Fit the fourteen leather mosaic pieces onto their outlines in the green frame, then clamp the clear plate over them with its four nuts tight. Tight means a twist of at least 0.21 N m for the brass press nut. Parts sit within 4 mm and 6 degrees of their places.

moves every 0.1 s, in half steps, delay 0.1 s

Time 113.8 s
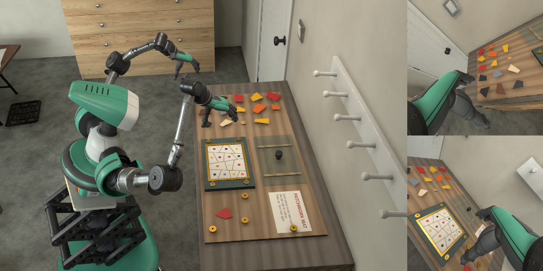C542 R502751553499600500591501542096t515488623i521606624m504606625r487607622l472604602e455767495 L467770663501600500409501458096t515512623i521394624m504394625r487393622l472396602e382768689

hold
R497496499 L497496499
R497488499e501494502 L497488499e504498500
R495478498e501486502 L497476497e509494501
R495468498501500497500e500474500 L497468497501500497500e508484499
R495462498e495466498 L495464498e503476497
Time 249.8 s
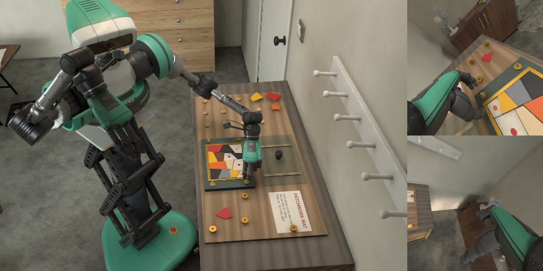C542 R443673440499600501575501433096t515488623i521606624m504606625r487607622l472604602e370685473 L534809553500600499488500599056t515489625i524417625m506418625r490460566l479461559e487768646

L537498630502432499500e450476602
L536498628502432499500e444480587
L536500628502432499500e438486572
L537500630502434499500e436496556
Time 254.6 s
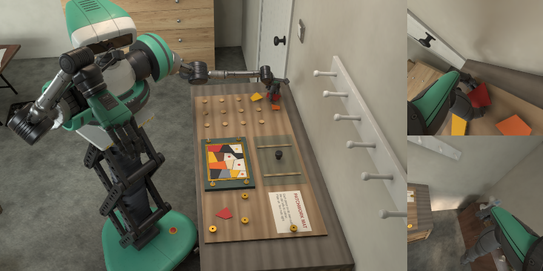C542 R443673440499600500575501433096t515488623i521606624m504606625r487607622l472604602e370685473 L577825691500600500454500411049t515486625i523422625m506422626r490460564l478461558e480766659

hold
Lm500502499
hold
L500492500
L500480500
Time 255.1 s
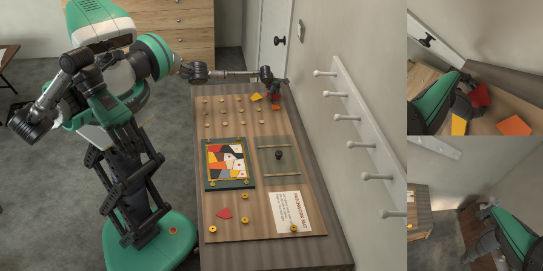C542 R443673440499600500575501433096t515488623i521606624m504606625r487607622l472604602e370685473 L577825691500600500454500411048t515486625i523422626m506422625r490460564l478460557e480766659

L500460500e494492517
L496446495500502500500
L486440465500508500500
L474446429500516500500
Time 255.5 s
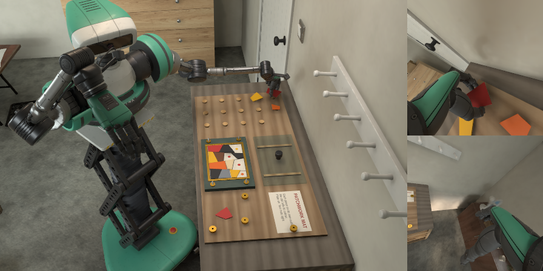C542 R444673440499600500575501433096t515488623i521606624m504606625r487607622l472604602e370685473 L575813687501600500450500413048t515486625i523422626m506422625r490460564l478460557e477765663

L458468396501524502500
L451490377499530503500
L448502370499532503500e446528500
L450502369498532501500e454522499
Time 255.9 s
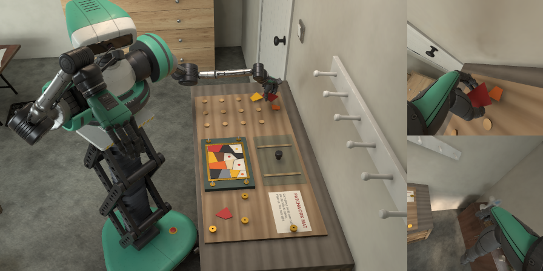C542 R443673440499600500575501433096t515488623i521606624m504606625r487607622l472604602e370685473 L566811666500600501436501423048t515486625i523422626m506422625r490460564l478460557e466772664

L450502369498532501500e462518496
L450504369498532501500e471518492
L447502368499532503500e479516491
L447504368499532503500e487514488
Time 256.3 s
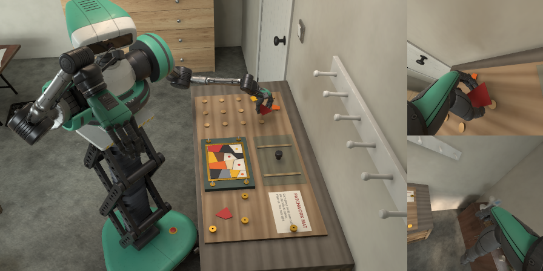C542 R443673440499600500575501433096t515488623i521606624m504606625r487607622l472604602e370685473 L556811640501600501420501439048t515486625i523422626m506422625r490460564l478460557e459775663

L450502369499532503500e494512485
L450502369498532501500e499512481
L450502369498530501500e506512478
L450502369496530501500e513514473
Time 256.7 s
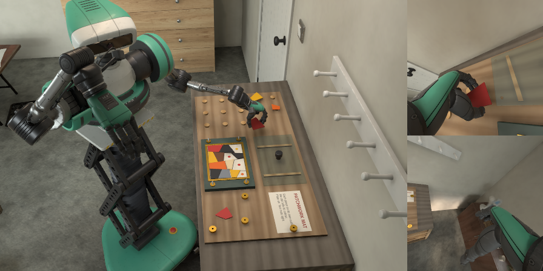C542 R443673440499600500575501433096t515488623i521606624m504606625r487607622l472604602e370685473 L545811613500600501409501458048t515486625i523422626m506422625r490460564l478460557e459778659

L450500369498532501500e517514467
L450500369498532501500e520516459
L450500371498532501500
L451502373499530503500
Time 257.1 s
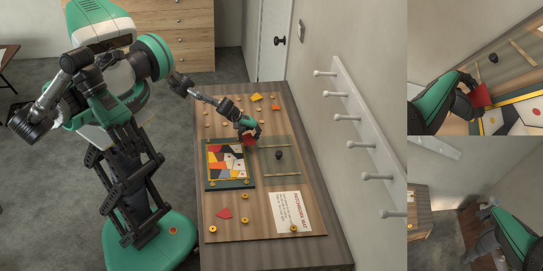C542 R443673440499600500575501433096t515488623i521606624m504606625r487607622l472604602e370685473 L534811586500600501402501480048t515486625i523422626m506422625r490460564l478460557e463781651

L453504383499528503500
L462508399498524501500
L474520435498516501500
L487530468498508501500
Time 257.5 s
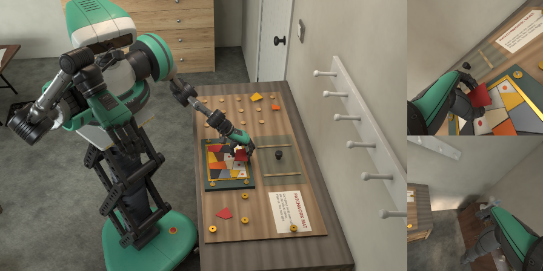C542 R443673440499600500575501433096t515488623i521606624m504606625r487607622l472604602e370685473 L526814565500600501400500497048t515486625i523422626m506422625r490460564l478460557e465784641

L496528491
L498520501
hold
L500502500
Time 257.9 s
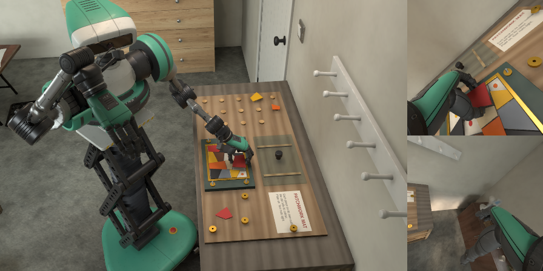C542 R443673440499600500575501433096t515488623i521606624m504606625r487607622l472604602e370685473 L525817565500600500400500497048t515486625i523422626m506422625r490460564l478460557e464785641

hold
L500500500
hold
hold
hold
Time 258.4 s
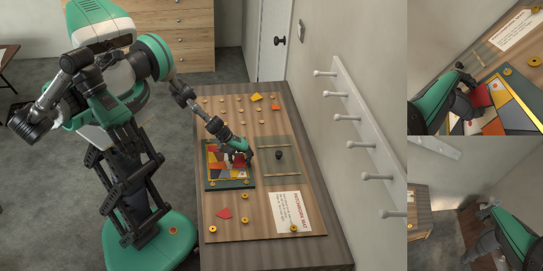C542 R443673440499600500575501433096t515488623i521606624m504606625r487607622l472604602e370685473 L525817565500600500400500497048t515486625i523422626m506422625r490460564l478460557e464785641

L500502500
L499506503
L499508503500498500500
L499506503
L498504501499498498500
